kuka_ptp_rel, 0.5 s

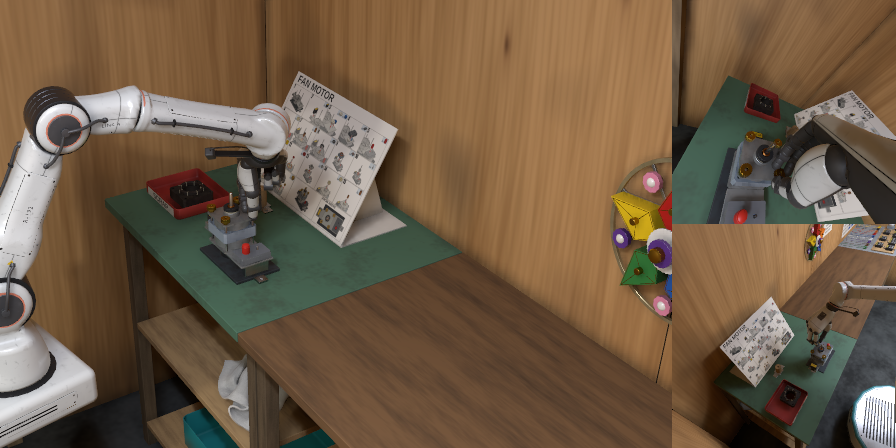R joints 16 18 90 21 76 -110, 651 -25 130, 2 3 -100, 57 82 4, 8, tips 21 51 176, 35 80 178, 8 80 177, -14 57 88, -30 57 79. Torso joints 366. Camera -600 -1577 1217, 61 62 -49, 72 -69 2

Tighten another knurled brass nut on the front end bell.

PTP_REL {A1 -2.12, A2 -7.78, A3 10.31, A4 3.76, A5 -19.59, A6 23.92}
GRIP(0.0)
SET_thumb({thumb_x 1.9, thumb_y 5.7, thumb_z -2.8})
SET_index({index_x -0.9, index_y -2.3, index_z -0.5})
SET_middle({middle_x 0.4, middle_y -2.1, middle_z -1.5})
SET_ring({ring_x -0.8, ring_y 1.4, ring_z -4.9})
SET_little({little_x -1.1, little_y 2.0, little_z -4.9})
